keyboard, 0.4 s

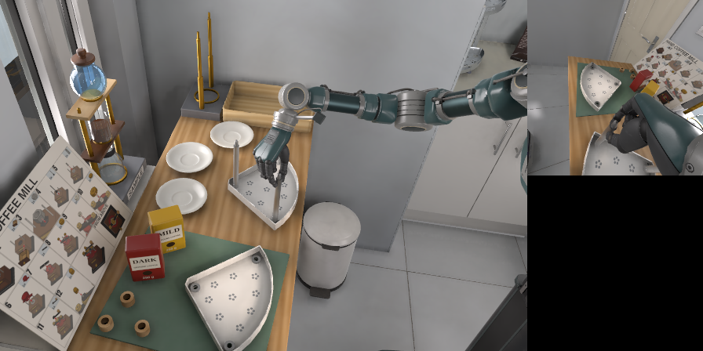R 78 824 855, 18 96 -19, -72 0 -69, 4, tips 14 32 124, 17 57 125, 6 44 70, -10 40 61, -21 39 56. Base. Camera 993, 4 69 73, 100 -5 0

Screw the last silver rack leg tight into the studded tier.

> d3 f1 w2 e42 x4 middle 0 0 -4 ring 0 0 -3 little 0 1 -2
